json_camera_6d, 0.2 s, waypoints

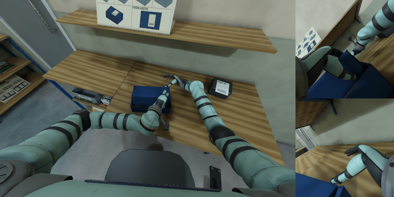R 120 -120 691, -92 17 34, 5 -83 56, 81, tips 13 -10 103, 18 88 105, 3 90 105. L 94 6 553, 29 -7 96, -32 93 16, 58, tips 13 -4 105, 18 -76 106, 3 -75 105. Base. Head 3 49. Camera 1364, -1 -56 -83
{"right": {"position": [0.120, -0.120, 0.691], "rotation": [-0.383, -0.532, -0.755, 0.051, -0.829, 0.557], "gripper": 0.081, "thumb": [0.013, -0.010, 0.103], "index": [0.018, 0.088, 0.105], "middle": [0.003, 0.090, 0.105]}, "left": {"position": [0.094, 0.006, 0.553], "rotation": [0.903, 0.353, -0.245, -0.320, 0.933, 0.164], "gripper": 0.058, "thumb": [0.013, -0.004, 0.105], "index": [0.018, -0.076, 0.106], "middle": [0.003, -0.075, 0.105]}, "base": [0.000, 0.000, 0.000], "head": [0.056, 0.855]}

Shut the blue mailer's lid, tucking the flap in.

{"right": {"position": [0.120, -0.120, 0.691], "rotation": [-0.383, -0.532, -0.755, 0.052, -0.828, 0.558], "gripper": 0.081, "thumb": [0.015, -0.013, 0.102], "index": [0.018, 0.089, 0.105], "middle": [0.003, 0.090, 0.105]}, "left": {"position": [0.091, 0.023, 0.556], "rotation": [0.904, 0.349, -0.247, -0.378, 0.922, -0.080], "gripper": 0.068, "thumb": [0.012, 0.001, 0.105], "index": [0.018, -0.081, 0.105], "middle": [0.003, -0.080, 0.105]}, "base": [0.000, -0.001, 0.000], "head": [0.063, 0.858]}
